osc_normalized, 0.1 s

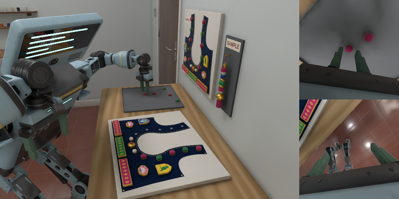R 357 -213 219, 0 0 -100, 0 -100 0, 110. L 309 621 39, 0 0 -100, 94 -34 0, 33. Base. Camera 811 -576 590, -33 84 -43, 93 36 -1

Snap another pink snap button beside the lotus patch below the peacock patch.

[0.000, 0.000, 0.000, 0.000, 0.000, 0.000, -1.00, 0.002, 0.000, -0.035, 0.000, 0.000, 0.000, 0.41, 0.000, 0.000, 0.000]
